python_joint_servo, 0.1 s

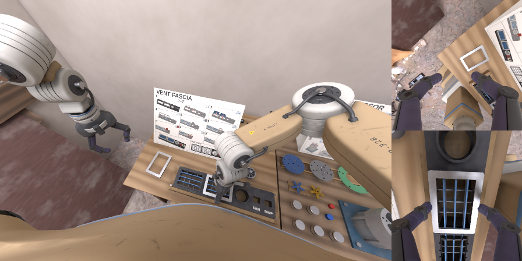R joints 81 -2 -118 112 -67 -19 35, 220 -79 58, 0 0 -100, -98 21 0, 78, tips 0 -51 146, 0 44 146. L joints 111 50 -102 133 -84 12 -55, 294 299 248, 0 0 -100, 67 -74 0, 50, tips 0 34 146, 0 -33 147. Torso joints 606. Base. Camera 89 8 646, 58 4 -81, 8 -100 0
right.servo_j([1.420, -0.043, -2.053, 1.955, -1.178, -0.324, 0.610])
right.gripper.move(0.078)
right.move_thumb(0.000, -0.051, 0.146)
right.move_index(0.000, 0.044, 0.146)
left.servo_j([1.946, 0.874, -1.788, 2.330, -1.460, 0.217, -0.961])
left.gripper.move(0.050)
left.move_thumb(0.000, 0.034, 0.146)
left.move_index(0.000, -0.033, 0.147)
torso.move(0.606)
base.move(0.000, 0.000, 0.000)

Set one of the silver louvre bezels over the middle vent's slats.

right.servo_j([1.415, -0.042, -2.057, 1.950, -1.174, -0.327, 0.604])
right.gripper.move(0.063)
right.move_thumb(0.000, -0.031, 0.145)
right.move_index(0.000, 0.015, 0.141)
